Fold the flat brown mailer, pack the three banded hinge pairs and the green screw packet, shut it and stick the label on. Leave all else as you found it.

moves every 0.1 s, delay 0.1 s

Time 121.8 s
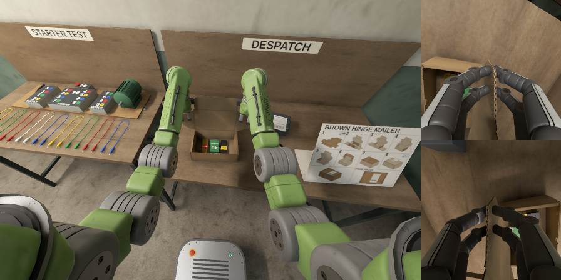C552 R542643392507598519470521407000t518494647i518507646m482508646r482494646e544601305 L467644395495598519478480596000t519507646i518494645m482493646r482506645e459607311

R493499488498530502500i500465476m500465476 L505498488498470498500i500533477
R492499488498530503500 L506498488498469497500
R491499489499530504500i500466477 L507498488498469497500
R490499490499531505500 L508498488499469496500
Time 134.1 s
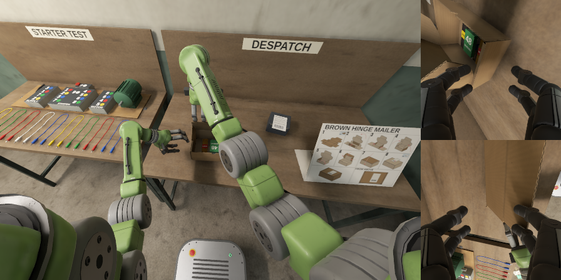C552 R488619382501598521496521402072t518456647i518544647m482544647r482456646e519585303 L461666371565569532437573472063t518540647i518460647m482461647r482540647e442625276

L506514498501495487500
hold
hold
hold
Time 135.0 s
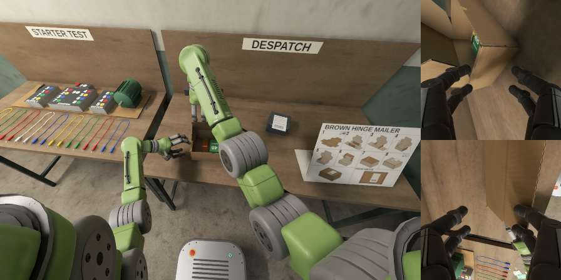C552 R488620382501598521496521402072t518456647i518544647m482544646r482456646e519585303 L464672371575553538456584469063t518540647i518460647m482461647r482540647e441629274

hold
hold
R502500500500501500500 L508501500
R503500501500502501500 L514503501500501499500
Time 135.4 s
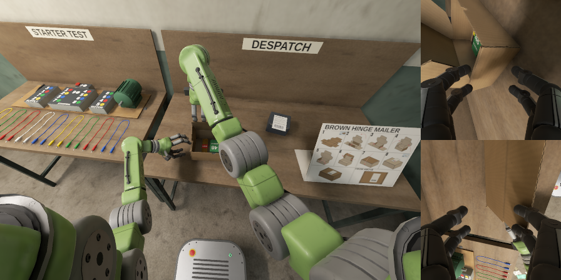C552 R488620382501598521496521402072t518456647i518544647m482544647r482456646e519585303 L465672371575553538456584469063t518540647i518460647m482461647r482540647e441629274

L515504500
L511503500500501500500
R501500498m500500499 L507504499
R501501496 L503506499
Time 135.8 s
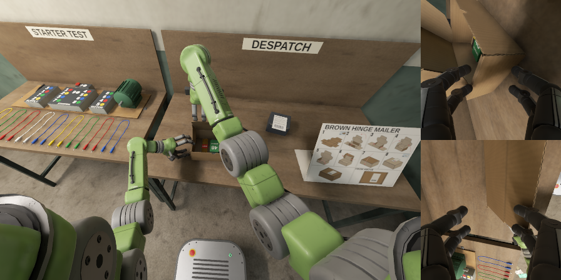C552 R488620383501598521494521402072t518456647i518544647m482544647r482456646e519585304 L470674371576553537457585469063t518540647i518461647m482461647r482540647e443630274

R500503492501500500500 L501506499
R500505487502500500500 L501505499
R500508484502500500500
R500510483502500500500 L502502499m500506500
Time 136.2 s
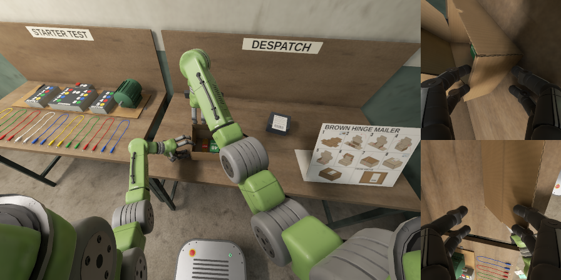C552 R488621379501597523494523403071t518456647i518543647m482543646r482456646e520588301 L470676371577552538457585470062t518540647i518461647m482456647r482540647e443631274

R501510483503500499500 L502502499i500498500m500507500
R501510484504500499500i500503500m500502501 Lm500508500
R500511484505500499500i500505500m500504501 L502502500i500495500m500510500
R500512485506500500500i500507500m500506501 L502502500i500494500m500511500
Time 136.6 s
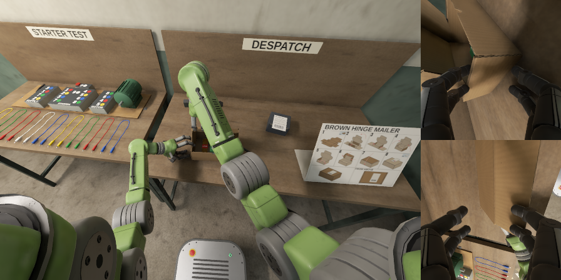C552 R488625374502596527494527404068t518456647i518540646m482540646r482456646e521595294 L470677371576552538457585470060t518540647i518464647m482455646r482540647e443631274

R500515487507500500500i500508500m500507500 Lm500512500
R501517490507500499500i500508500m500508500 Li500493500m500513500
R501519493506500499500i500509500m500508500 L501502500498502501500m500514500
R500519496504500500500m500508500 L500501500498505502500i500492499m500515500
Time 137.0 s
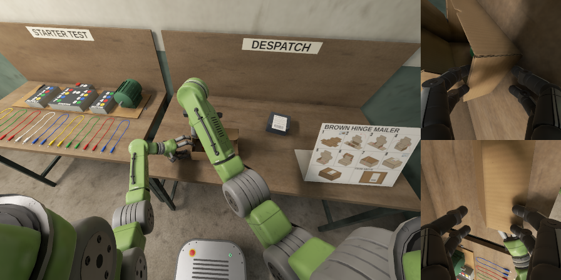C552 R487631369502593538494538408070t518456647i518542646m482542647r482456646e522605287 L470677372577552538457585471060t518540647i518464647m482455646r482540647e443631275

R500521500502500500500i500507500m500507500 L498501502497511505500i500492499m500516500
R501522503m500506500 L496500503495517507500i500492499m500517500
R502522505 L495500504495520509500i500492499m500518500
R502522506i500500501 L495500505496521509500m500518500
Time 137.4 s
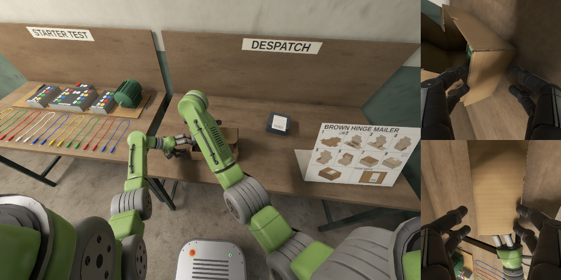C552 R487639370502592540494540409077t518456647i518549646m482547646r482456646e523611284 L468676373578558523447582477065t518540647i518458647m482456646r482540647e440627284

R502521507i500496500m500501500 L495501505496521509500i500497500m500519500
R502520508499500500500i500494500 L497501504497518509500i500500499m500519499
R501518507i500493500m500498501 L498502502497514508500i500502500m500520499
R501516505i500493500m500498501 L500503500498509506500i500505500m500520498
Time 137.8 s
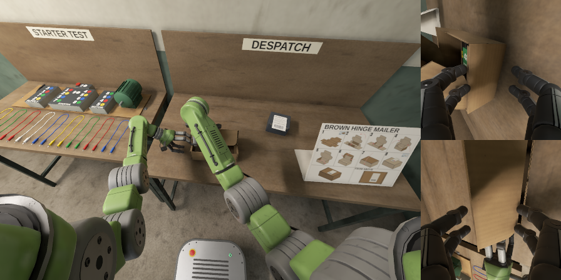C552 R488648372502592539494539408076t518456647i518548646m482548646r482456646e524613285 L466675375575566501434575493069t518540647i518455646m482457647r482540647e437617300

R501516503m500497501 L501504498498505504500i500505501m500521498
R501516501500500500500 Lm500521498
R501517500496500500500i500497501m500497500 Lm500521498
R501518500492500501500
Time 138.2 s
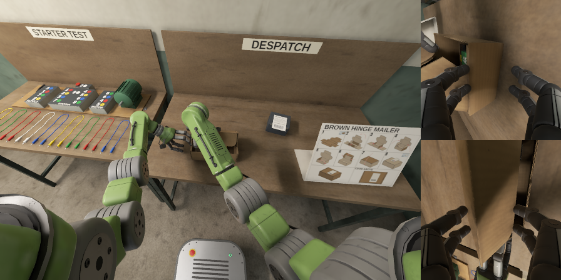C552 R487655373503593537494537407071t518456647i518543646m482546647r482456646e524615285 L465674375574568496432573497065t518540647i518459647m482458647r482540647e437614305

R501517500492500501500i500498501 Li500503500m500521497
R501516498495499501500 Lm500522497
R501513497495499501500r500503501
R501510497495500500500t500507500i500489499m500491499r500511500
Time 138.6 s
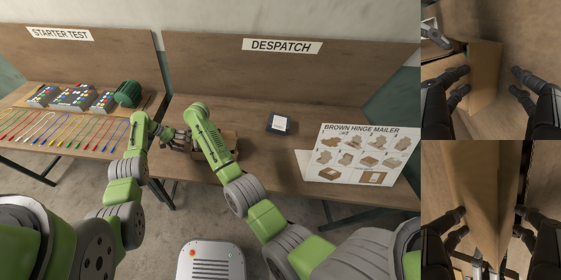C552 R487660373501596529494529405075t518454647i518545647m482546647r482454646e523614288 L465674375574568496432573496064t518540647i518459647m482459647r482540647e437614305

R501506498496500500500 Li500503500m500522497
R501505499i500490499r500509500
Rr500508500
Ri500494500m500496500 Lm500523497
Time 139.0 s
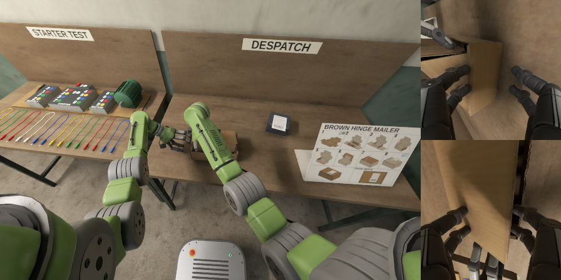C552 R487661372501596526494526404068t518457646i518541647m482541646r482457646e523613289 L465674375574568496432573497064t518540647i518460647m482459647r482540647e437614305

R501503498498500500500i500495500m500497500r500507500
R501503494497500500500t500502500i500497500m500499500r500505500
R501502489495500500500t500501500i500499500m500501500r500503500 Li500503499m500523496
R501503487490500500500t500501500i500500499m500502500r500503500
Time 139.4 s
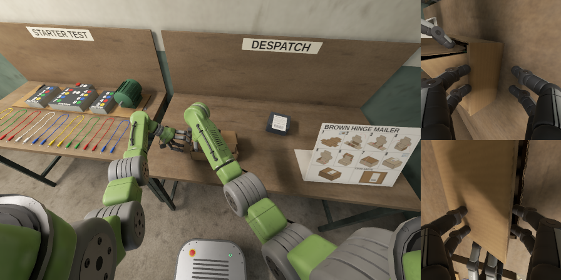C552 R487661372501597526494526404069t518456647i518541647m482541647r482456646e523613289 L465674375574568496432573497064t518540647i518460647m482459647r482540647e437614305

R500504488487500501500i500501500m500502500r500504500 Lm500524496
R500504489486500501500t500502500r500503500 L500504496
R500506489487500501500t500503500i500501500m500499500r500505500 L500501496i500502500
R500507491490500501500m500499500r500504500 L497496496
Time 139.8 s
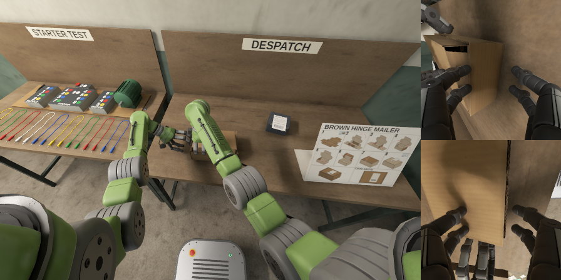C552 R487662367500599511494511401071t518455647i518542647m482543647r482453646e523609292 L465674375573568496432573497062t518540647i518461646m482460647r482540647e436614304

R500508492493500500500 L493492497i500500501
R500508493i500501500 L485490498i500498501m500515498
R500506494498500500500 L478485500m500488503
R501505495t500499500i500502500m500502500r500503501 L470485500m500481503
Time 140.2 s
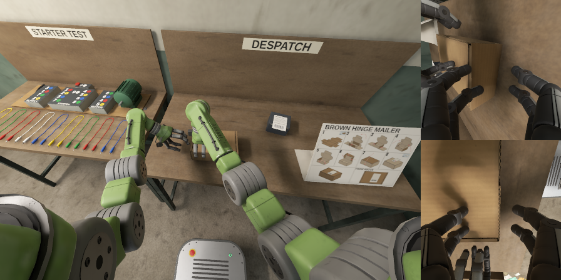C552 R487666363500600501494501400069t518457647i518542647m482543647r482454646e522607293 L461671374573569495431572496062t518540647i518461647m482481644r482540647e436612303

R501504497i500502500 L468487501m500482502
L479493500
Rr500504501 L493497499
hold
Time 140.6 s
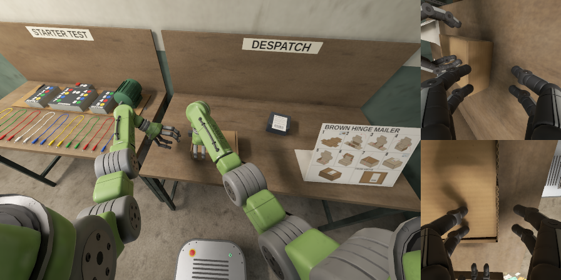C552 R487666363500600501493501400071t518456647i518544647m482544647r482454646e523608293 L450667375573569495431572496063t518540647i518461647m482462646r482540647e430608306

Rr500504501
R501501498t500503500i500497500m500497500r500505501 L503499499499499500500t500497500i500503500m500503500r500497500
R501491498t500508500i500492500m500492500r500509500 L506498500492491502500t500491500i500508500m500509500r500492500
R504480499500501500500t500512500i500488500m500488500r500512500 L511496502484481504500t500488500i500512500m500512500r500488500
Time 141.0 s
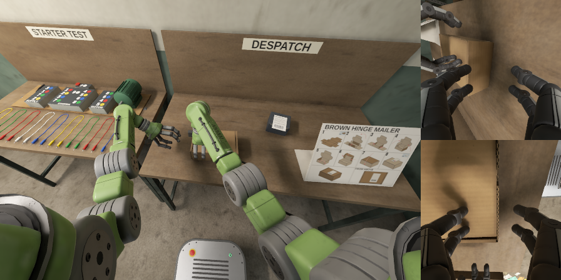C552 R487666362500600501493501400069t518457647i518543647m482543647r482455647e523608293 L451666375572569495431572493061t518538647i518462647m482462646r482539647e430607306

R514474502504511501500t500512500i500488500m500488500r500512500e507498497 L515494502478475506500t500488500i500512500m500512500r500488500e505499498
R526477504507523502500t500512500i500488500m500488500r500512500 L517492502476472506500t500487500i500513500m500512500r500487500
R535486506509531502500t500512500i500488500m500488500r500512500 L518492502475470506500t500487500i500513500m500512500r500487500e512500497
R539494507511535502500t500505500i500495500m500494500r500511500 L518493503475470506500t500487500i500513500m500512500r500487500
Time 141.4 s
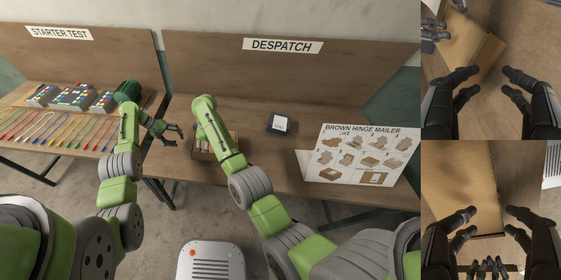C552 R494657364499600508471507405040t518472647i518529647m482529647r482470647e526607290 L456664376568574498438556446031t518523647i518476647m482476647r482525647e434606304

R539498508512536502500t500504500i500495500m500495500r500505500 L517493504475470506500t500494500i500506500m500511500r500489500e511497503
R539499509512536502500i500498500 L517494503474470506500t500495500i500507500m500505500r500494500e511496504
R539499509512537503500t500508498i500489497m500489497r500508497 L516494503474470506500t500498499i500503499r500497499e511495505
R539498508512536505500t500501500i500498500m500498500r500502500 L517493504476470506500t500492497i500511496m500508497r500491496e510493506
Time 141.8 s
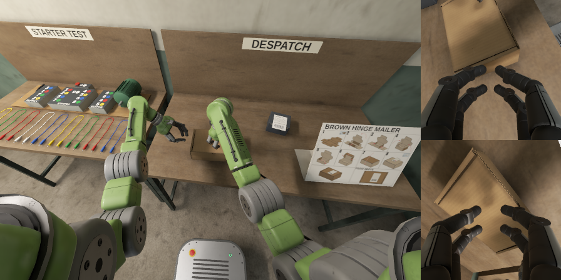C552 R509656368503597522431518430030t518478647i518523647m482524647r482477647e533612284 L462662378562578498463528412013t518514647i518485647m482487647r482513647e439605304

R540499508513535506500t500505499i500492498m500492498r500508498 L517493503477469506500t500499500i500502500m500502500r500498500e510495505
R540499508514535508500t500497501i500503501m500503501r500498501 L517493503478468506500e510494504
R539499508515534510500r500498501 L517493503479467505500e510496503
R539498508516533512500 L517492503480466505500i500499500e510495502
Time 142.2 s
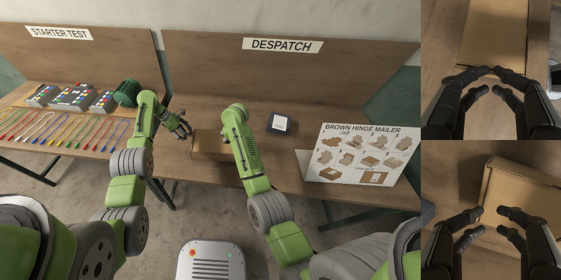C552 R528655373510592539403517485021t518481646i518518646m482518646r482482646e539617277 L470659381556583497512489401005t518511647i518490647m482489646r482510647e443603305

R539499507516532513500i500502501e507507491 L517494503480466506500e511497502
R539499508516532514500e511509485 L517493503481466506500e511496504
R540500508517531514500e511511486 L516494503481466506500e511495504
R539499508518531515500e509512489 L516493503481466506500
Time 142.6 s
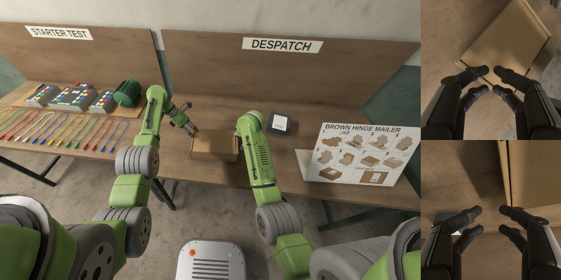C552 R542654377514585552404498529026t518479647i518521647m482521646r482479647e545621271 L476656382550586499553468422006t518511647i518489646m482489647r482511647e448601306

R539498508518530517500 L517492504481466506500
R539499508518528518500 L516493504481466506500
R540499509518527520500 L514494503483470505500
R539500509519525521500 L512495502487475504500
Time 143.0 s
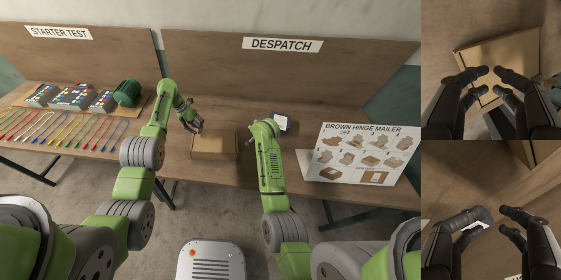C552 R561653382520572566434460564026t518479647i518521647m482521646r482479647e548625266 L483653385543590496587458474006t518511647i518489646m482489647r482511647e452594309

R539499508520524522500 L507497501492485503500
R538499507521524523500 L502498499
R537499508520523523500
R537499508520522522500
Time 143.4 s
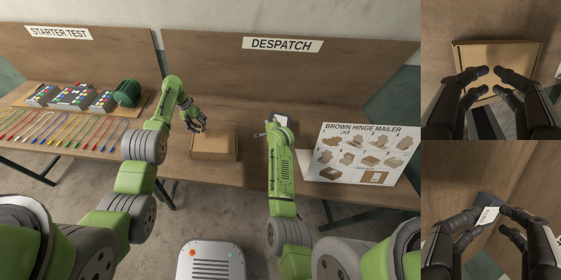C552 R578652387524559577478426564026t518479647i518521647m482521646r482479647e551628263 L485652385541591495591459495006t518511647i518489646m482489647r482511647e455589311

R533499507518520520500
R527500506515517516500
R516499503509510509500
hold
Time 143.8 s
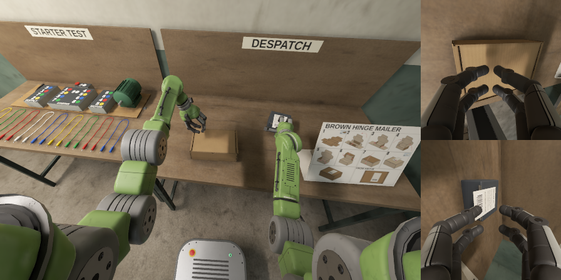C552 R591652390531548582515412545026t518479647i518521647m482521646r482479647e554630264 L485652385541591495591459494006t518511647i518489646m482489647r482511647e455589311

R499499499
R498499499500500500500
R499499499
hold
